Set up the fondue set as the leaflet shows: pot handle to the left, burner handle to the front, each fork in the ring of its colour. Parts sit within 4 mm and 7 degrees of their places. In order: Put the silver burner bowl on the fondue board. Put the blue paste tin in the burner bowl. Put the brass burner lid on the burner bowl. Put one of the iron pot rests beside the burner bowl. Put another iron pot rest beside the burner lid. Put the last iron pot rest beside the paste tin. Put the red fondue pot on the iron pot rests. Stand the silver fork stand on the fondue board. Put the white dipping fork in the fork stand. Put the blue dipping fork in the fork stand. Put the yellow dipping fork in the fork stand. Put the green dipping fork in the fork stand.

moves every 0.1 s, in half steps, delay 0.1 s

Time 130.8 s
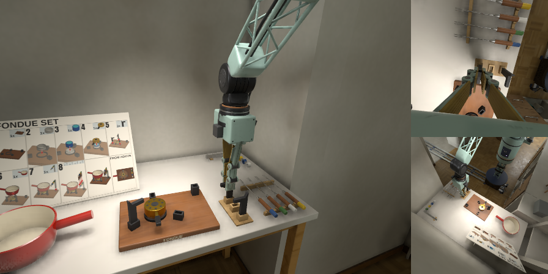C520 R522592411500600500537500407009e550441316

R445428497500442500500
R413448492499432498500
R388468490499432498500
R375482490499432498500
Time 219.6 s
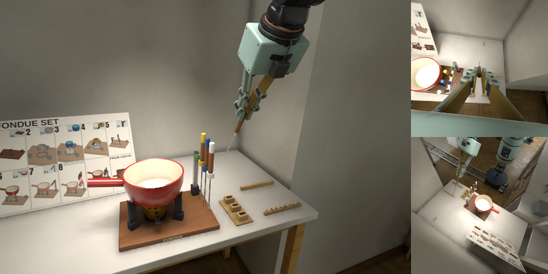C520 R526532408487586550595496532012e561383279

R447458498481496501500
R434442501477496501500
R434436507473498498500
R446438511474500493500
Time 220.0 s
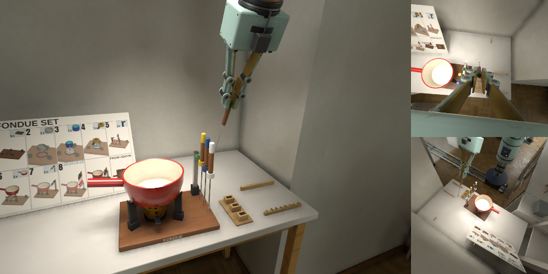C520 R514522407486592537594500534012e556385280

R456442514478500494500
R460444512480500493500
R463448511480500493500
R464454512480500493500
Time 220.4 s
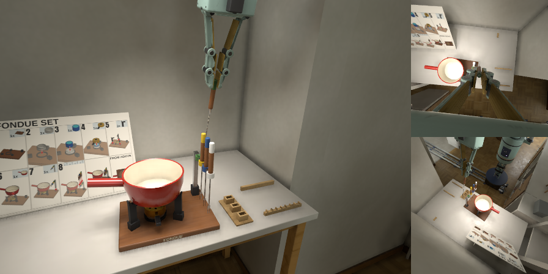C520 R504508409492597521594501533012e549394286

R469462513483502494500
R474474511483502494500
R480496508482500492500
R485518506482500492500
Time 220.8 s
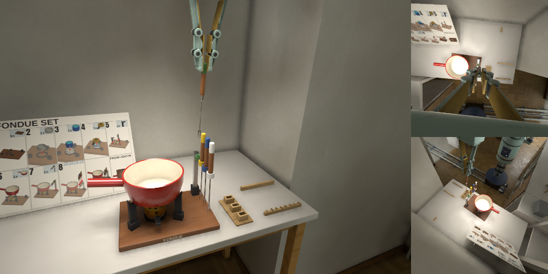C520 R498500411497600507594501533012e542410296

R493538503484502493500
R499546503490502496500
R501542502
R501534502
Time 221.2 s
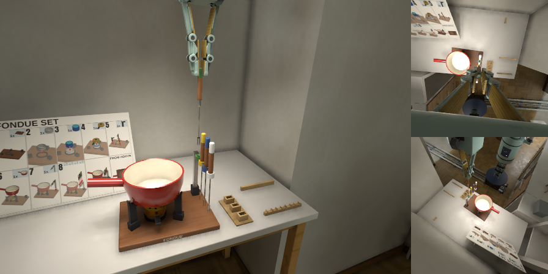C520 R496507411501600498595500532012e539423303

R502518499
R501510502
hold
hold
